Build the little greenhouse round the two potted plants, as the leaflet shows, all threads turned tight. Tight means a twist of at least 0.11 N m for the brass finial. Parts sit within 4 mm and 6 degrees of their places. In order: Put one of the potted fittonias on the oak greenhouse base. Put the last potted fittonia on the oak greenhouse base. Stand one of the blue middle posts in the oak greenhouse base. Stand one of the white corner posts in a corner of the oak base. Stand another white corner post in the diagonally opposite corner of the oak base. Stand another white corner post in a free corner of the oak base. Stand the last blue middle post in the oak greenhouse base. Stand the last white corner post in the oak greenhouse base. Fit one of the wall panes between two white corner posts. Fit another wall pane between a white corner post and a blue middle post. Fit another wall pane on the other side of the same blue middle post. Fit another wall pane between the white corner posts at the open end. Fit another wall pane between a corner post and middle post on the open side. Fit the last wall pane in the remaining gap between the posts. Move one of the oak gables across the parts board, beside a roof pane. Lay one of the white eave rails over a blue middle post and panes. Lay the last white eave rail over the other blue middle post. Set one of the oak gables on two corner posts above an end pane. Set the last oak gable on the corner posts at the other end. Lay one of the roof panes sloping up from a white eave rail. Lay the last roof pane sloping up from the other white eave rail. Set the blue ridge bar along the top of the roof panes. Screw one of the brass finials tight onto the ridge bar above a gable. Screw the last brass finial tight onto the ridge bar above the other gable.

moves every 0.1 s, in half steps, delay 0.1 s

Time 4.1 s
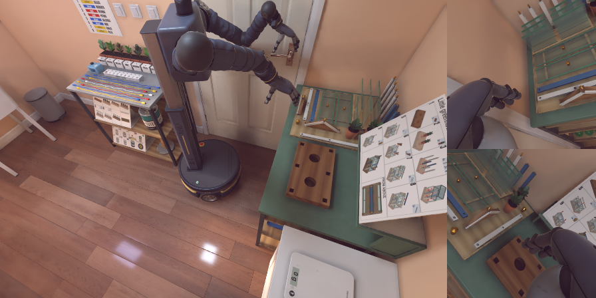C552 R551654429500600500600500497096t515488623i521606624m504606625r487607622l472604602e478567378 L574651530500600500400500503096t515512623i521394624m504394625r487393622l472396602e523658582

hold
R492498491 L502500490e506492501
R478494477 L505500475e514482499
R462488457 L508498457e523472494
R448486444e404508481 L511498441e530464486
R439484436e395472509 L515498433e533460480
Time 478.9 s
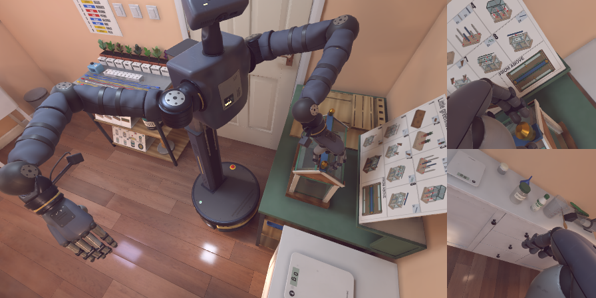C552 R406640292500600500577500436096t515488623i521606624m504606625r487607622l472604602e372598383 L576658349501600493404503527032t515477624i524430625m506430625r490460566l479461560e590586426

L497500500500394500500t500491500i500508500m500510500e453542425
L497500500501396502500t500498500i500500501m500501500e470574439
L498502501501426502500m500501500
L500504503501466502500t500497500i500504500m500500499
Lt500496500i500506500m500501500
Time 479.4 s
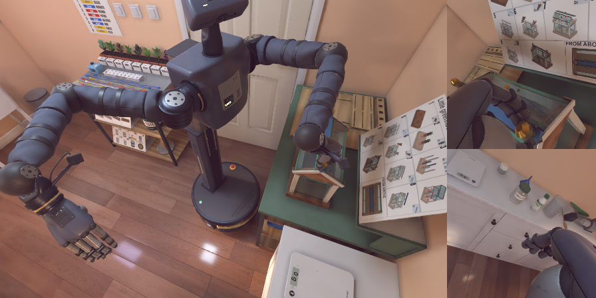C552 R406640292500600500577500436096t515488623i521606624m504606625r487607622l472604602e372598383 L575658349506600497418503442026t515473624i524432626m506433625r490460566l479461560e580597409

L500500503501502502500
L498500501500532500500t500496500i500504500
L500502500500572500500t500499500i500502500e530470540
L501502502501598502500t500496499i499504499m500503499r500500499l500500499
L501500504501604502500t501492497i499505498m500506498r500500497l500500498
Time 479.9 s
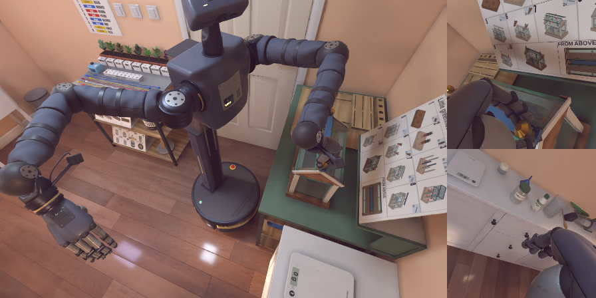C552 R406640292500600500577500436096t515488623i521606624m504606625r487607622l472604602e372598383 L575658349505600495408503461018t515469624i524438626m506434626r490460566l479461560e582595412

L501500504500604500500t501486495i499507497m500508497l501500497
L501498502500604500500t500486495m500508497r500500497
L501498502500606500500r500500497l501499497
L501498502498606501500i499506498r500500497e548512593
L501498502500600503500r500500497l500500498
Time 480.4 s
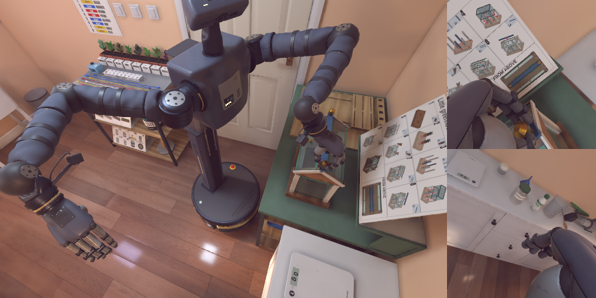C552 R406640292500600500577500436096t515488623i521606624m504606625r487607622l472604602e372598383 L575659349500600494416503555013t517467623i524441624m506436625r490460562l479461556e597593433

L501498502501594502500i499505499r500500497l500500498
L502498499498588501500e521518553
L503498497498580501500t499487496r500499498l500499498
L503498497498572501500
L503498497500568503500
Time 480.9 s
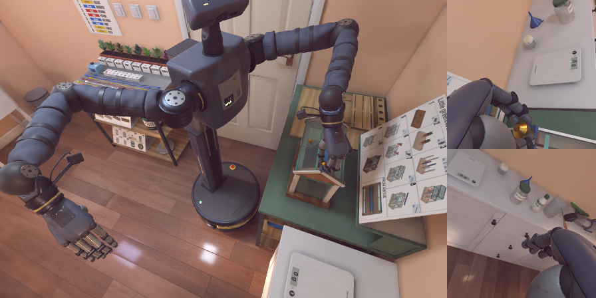C552 R407640292500600500577500436096t515488623i521606624m504606625r487607622l472604602e372598383 L575659350496600497486502599013t517467623i524441625m506436625r490460559l479460553e604597449

L504498499500568503500t498486495r500499499l500499499e506538498
L503500500501570502500
L500500497500576500500
L499500498500586500500t499487496m500508497r499499499l500499499
L499500498500594500500e480538428
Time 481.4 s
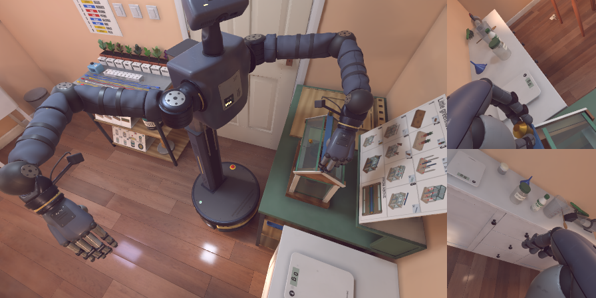C552 R407640292500600500577500436096t515488623i521606624m504606625r487607622l472604602e372598383 L576659350494600501549502587013t516467623i524441625m506436625r490459557l478459552e605609447

L499500498501600502500
L499498498500604500500r500499499
Re500502500 L499500498502606499500e439500389
L499498498502594499500
L499498498502554499500
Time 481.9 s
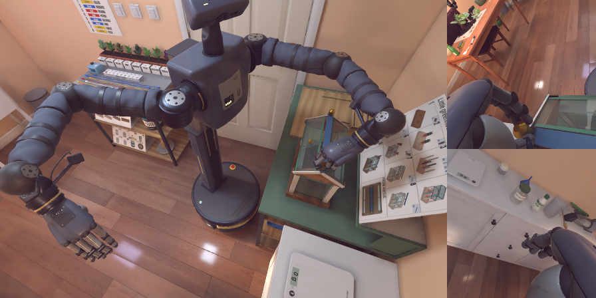C552 R407640292500600500577500436096t515488623i521606624m504606625r487607622l472604602e372598383 L576659350497600505599503514013t516467624i524441625m507436625r490458556l478458551e595615424

L497498500502518499500
L500498503
hold
hold
hold
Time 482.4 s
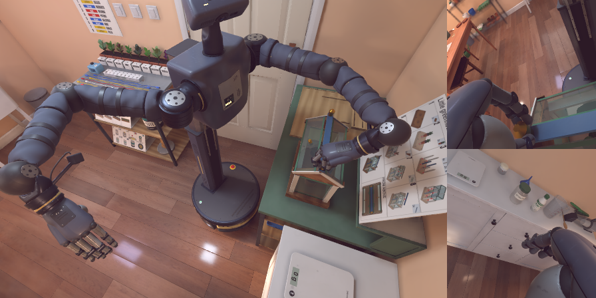C552 R407640292500600500577500436096t515488623i521606624m504606625r487607622l472604602e372598383 L576659350498600506599503490013t516467624i524441625m507436625r490457556l478458551e590615417

Lt499488496i499504499
Lt499494499i500502500m500503499
Lt500501500i500499500m500499500
Lt500502500i500498500m500498500
Lt500503500i500497500m500497500
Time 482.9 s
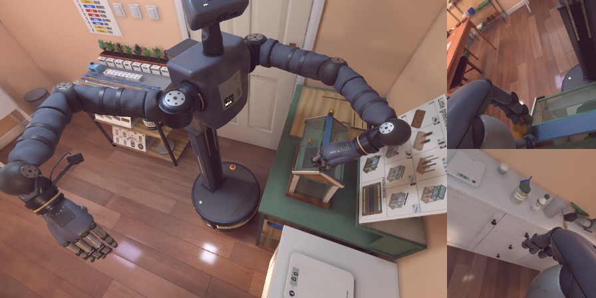C552 R407640292500600500577500436096t515488623i521606624m504606625r487607622l472604602e372598383 L576659350498600506599502490015t516468624i524441625m507435625r490457556l478458551e590615417

Lt500503500i500496500m500496500
Lt500506500i500492500m500495500r500502502l500501501
Lt499507500i500492500m500498500r500502506l501502505
Lt499505500r500500505l500502504
Lr500500504l501502504
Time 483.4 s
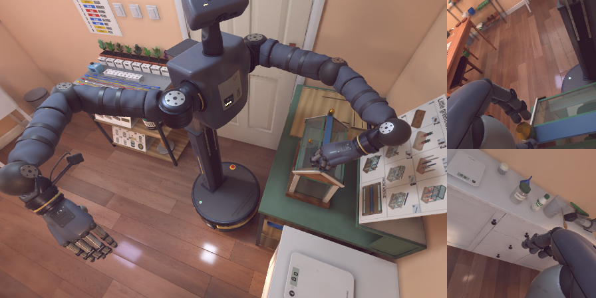C552 R406640292500600500577500436096t515488623i521606624m504606625r487607622l472604602e372598383 L575658350498600506599502490029t515475624i524433625m507430625r490459558l478459552e590615417

Lr500500502l500501504
L500502500500470500500r500500502l501501504
L501502502500428500500r500500502l500500503e550504576
L503500503499402498500r500500502
L504498505497394500500r500500502e555486608
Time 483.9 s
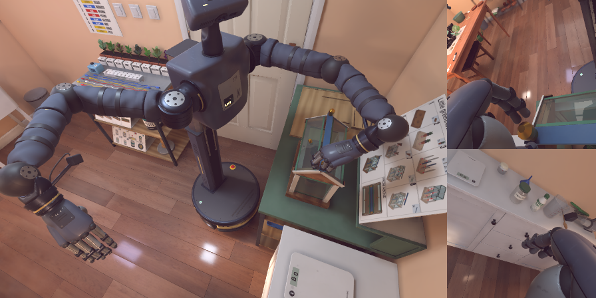C552 R406640292500600500577500436096t515488623i521606624m504606625r487607622l472604602e372598383 L575659349498600506600502505032t515477624i524430625m507430625r490459563l479461558e595615424

L501498504498394501500
L498496501498398501500r500501501e529458588
L496498498497406500500r500501501e514436564
L496498498496418501500
L498498501496428501500
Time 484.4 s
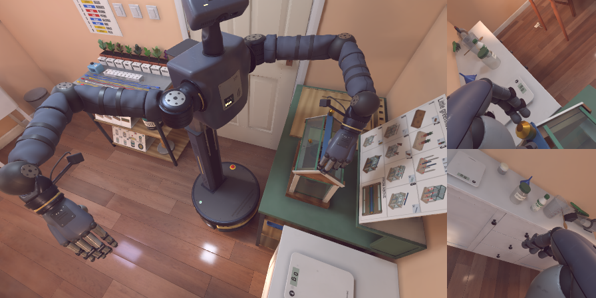C552 R407640292500600500577500436096t515488623i521606624m504606625r487607622l472604602e372598383 L576659350495600502547501588032t515477624i524430625m507430625r490460565l478461559e605606447

L500498503498432501500
L498498501500432500500
L497500500500434500500e489470486
L499500498500430500500
L500500497500420500500
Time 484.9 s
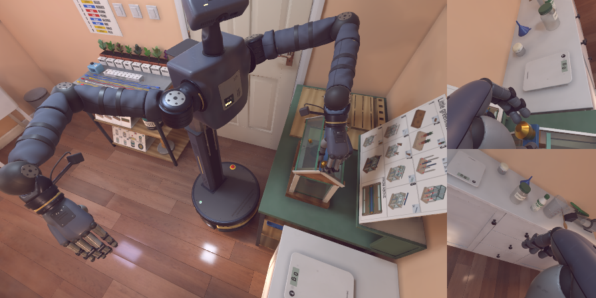C552 R406640292500600500577500436096t515488623i521606624m504606625r487607622l472604602e372598383 L575659350495600497486503599032t515477624i524430625m507430625r490460566l478461559e602592449

L500498497499414498500
L499498498499406498500e466482427
L499498498500398500500
L499500498500394500500e448488408
L499502498502394499500
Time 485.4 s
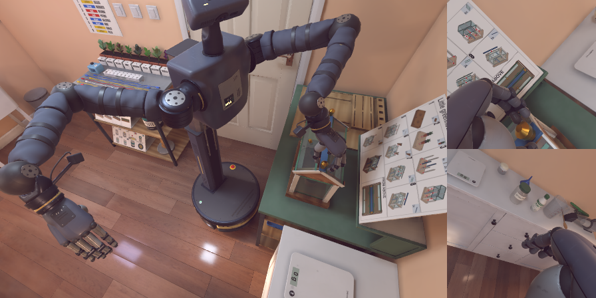C552 R407640292500600500577500436096t515488623i521606624m504606625r487607622l472604602e372598383 L575658349498600493424503565032t515477624i524430625m507430625r490460566l478461559e595588434

L500500500502394499500e441506413
L500500500500394500500t500497500i500504500m500504500
L499498498500394500500t500489500i500510500m500510500e460554429
L497500500501400502500t501496500i500502500m499502500e472576440
L500504503503438500500t500499500i500502500m500501500
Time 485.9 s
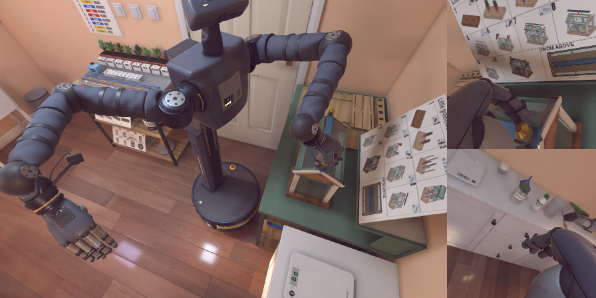C552 R406640292500600500577500436096t515488623i521606624m504606625r487607622l472604602e372598383 L576658349506600494407503464025t515474624i524434625m507434625r490460566l478461559e582593413

L500504503503478500500t501500500i500501500m500502499
Lt500492498i499506499m500507498r500500499l501500499
L497498503501506502500t501486496i499508498m499509497r500500497l501500497
L498500501500542500500t501486496i499507498
L502500499500582500500t501491498i499504499r500500497
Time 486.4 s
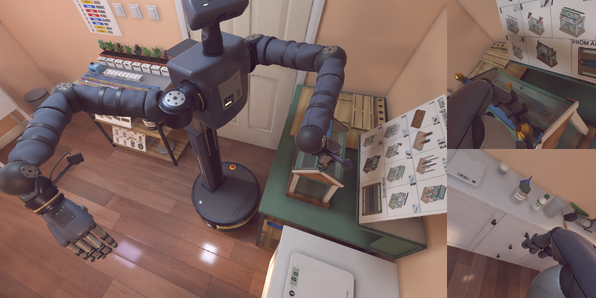C552 R406640292500600500577500436096t515488623i521606624m504606625r487607622l472604602e372598383 L575659349506600497419503441016t515469624i523439625m506437625r490460565l479461558e580599408

L501500502501602502500t500490498r500500497l501499498
L501500504501604502500t499489497i499504499m500508498l501499498
L501500504500604500500t499487496i499505498m500508497r500500497l500499498e553486580
L501500502500604500500t499486496i499506498m500509497r500500497l500500498
L500500500501604502500l500500498e550502591
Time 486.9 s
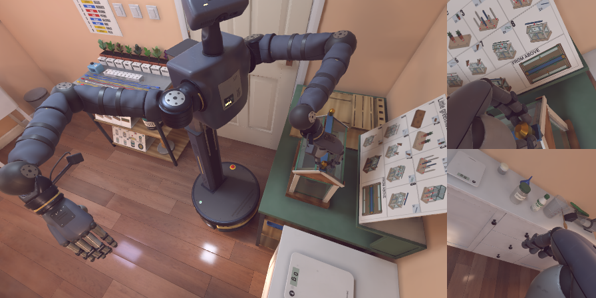C552 R406640292500600500577500436096t515488623i521606624m504606625r487607622l472604602e372598383 L575659349502600494403504524015t517468624i523440625m506437625r490460560l479460555e592594425

L500500500500604503500t498487495r500499498l500499498
L501500502500600503500e535516580
L501500502498594501500
L503500500498586501500r499499499l500499499
L502500499500578503500
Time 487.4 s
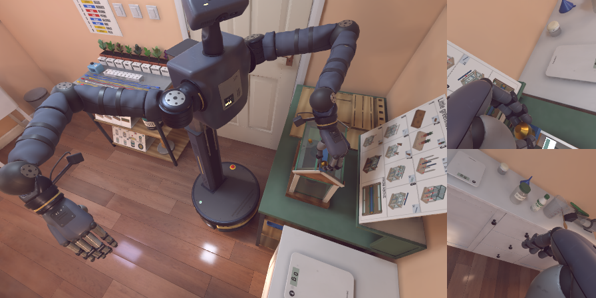C552 R407640292500600500577500436096t515488623i521606624m504606625r487607622l472604602e372598383 L575659350497600496462503593014t516468623i523441624m506438625r490459558l479459552e603597446

L503500497501572502500
L503500497501572502500t497486496i500504499r500499499
L503500500500572503500e504536492
L503500500498574501500
L502500499500580500500
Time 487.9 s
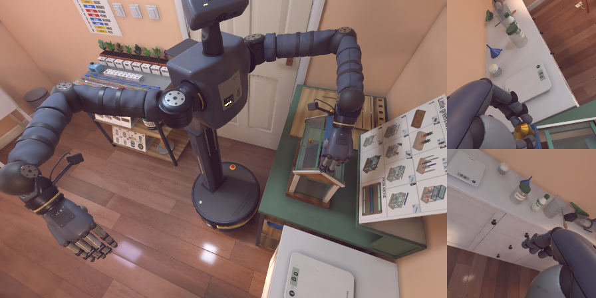C552 R406640292500600500577500436096t515488623i521606624m504606625r487607622l472604602e372598383 L575659350494600499524502597015t516469624i523441625m506438625r490458556l478458551e605605449

L500502497500590500500
L500500497500598500500e472532419
L499500498502604499500
L499502498502606499500
L499500498503604500500e434496389
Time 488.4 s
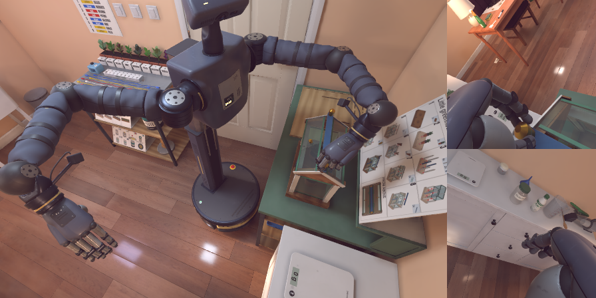C552 R407640292500600500577500436096t515488623i521606624m504606625r487607622l472604602e372597383 L576659350495600503586503550014t515468624i524441625m506437625r490458556l478458551e600615433

L497500500503574500500
L497500500502534499500
L501500502
hold
Lt497490497i499502499m501507497r500499499
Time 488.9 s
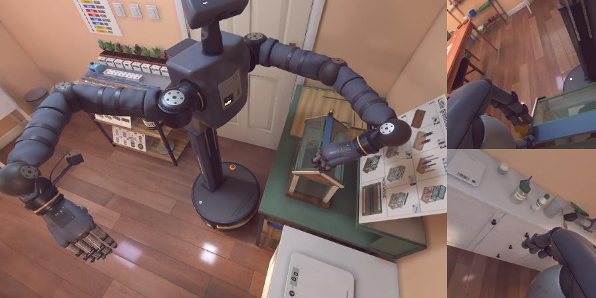C552 R406640292500600500577500436096t515488623i521606624m504606625r487607622l472604602e372597383 L575659349497600506599504489014t515468624i524441625m506437625r490458556l478458551e590615417

Lt497492497i499501499
hold
L500502500m500507497
Li500501500
hold
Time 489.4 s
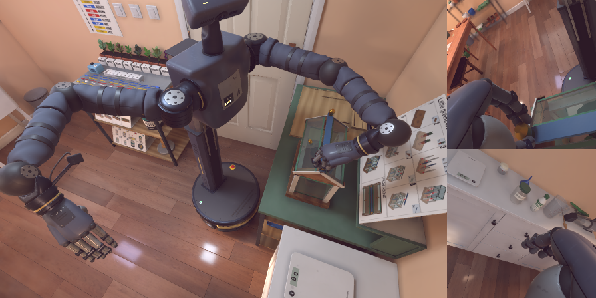C552 R406640292500600500577500436096t515488623i521606624m504606625r487607622l472604602e372597383 L576659350498600506599503489015t515469624i523441624m507437625r490457556l478458551e590615417

hold
Lt498492498m499506498
Lt499496499m500503499
Lt500501500i500499500m500499500
Lt500502500i500498500m500498500
Lt500503500i500496500m500497500
Lt500504500i500496500m500496500
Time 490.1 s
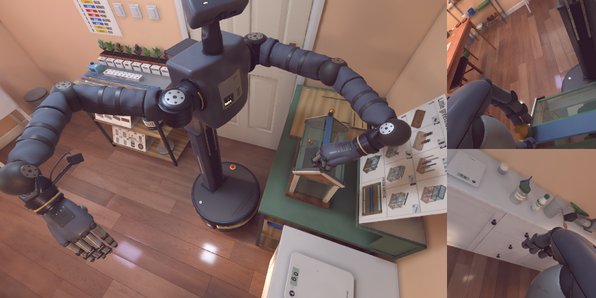C552 R407640292500600500577500436096t515488623i521606624m504606625r487607622l472604602e372597383 L576659350498600506599503489019t515471624i523439624m507436625r490457556l478458551e590615417

Lt500505500i500493500m500494500r500501502l500501501
Li500494501r500502506l500500503
Li500495501r500501504l500501504
Lt500501501i500497501r500502504l500501503
Lr500501505l501502505
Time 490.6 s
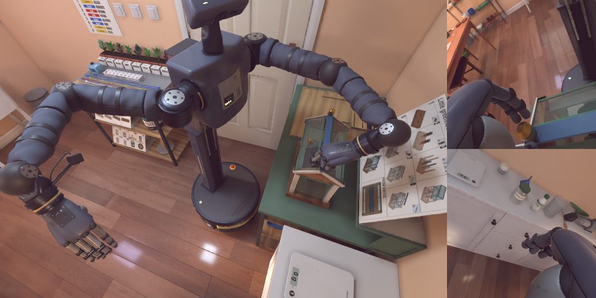C552 R406640292500600500577500436096t515488623i521606624m504606625r487607622l472604602e372597383 L576659350498600506599503489031t515476624i523432625m507430625r490459560l478459554e590615417

L500500500500470500500
L500500500499430498500r500499503l501501503e551504572
L503500503499406498500r500500502l500500502
L502498506498398501500e554492603
L501498504498396501500
